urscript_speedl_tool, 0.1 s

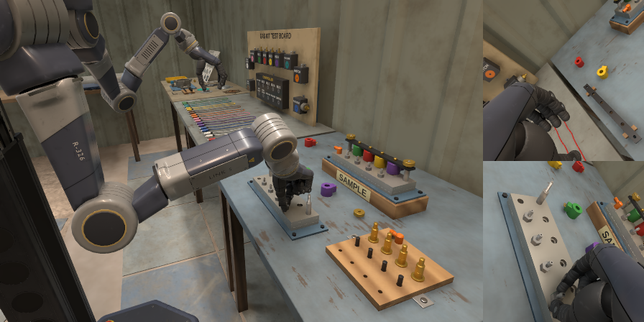R 87 381 588, 0 100 0, 48 0 88, 1, tips 15 35 123, 16 58 123, 7 43 68, -10 40 60, -21 40 55. L -115 174 1055, 0 100 0, -99 0 -15, 39, tips 15 -20 124, 21 -75 125, 4 -74 125, -12 -75 122, -27 -77 109. Base. Camera 425, -2 41 91, 100 5 0

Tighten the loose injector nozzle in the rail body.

speedl(in_tool([0.000, 0.000, 0.000, 0.01, -0.01, 0.40]), a=5) # right
rq_move(255) # right
set_thumb([0.000, 0.000, 0.000]) # right
set_index([0.000, 0.000, 0.000]) # right
set_middle([0.000, 0.000, -0.009]) # right
set_ring([0.000, 0.000, 0.000]) # right
set_little([-0.003, -0.002, -0.014]) # right
speedl(in_tool([0.000, 0.000, 0.000, 0.00, 0.00, 0.00]), a=5) # left
rq_move(150) # left
set_thumb([0.000, 0.000, 0.000]) # left
set_index([0.000, 0.000, 0.000]) # left
set_middle([0.000, 0.000, 0.000]) # left
set_ring([0.000, 0.000, 0.000]) # left
set_little([0.000, 0.000, 0.000]) # left
set_base([0.000, 0.000, 0.00])
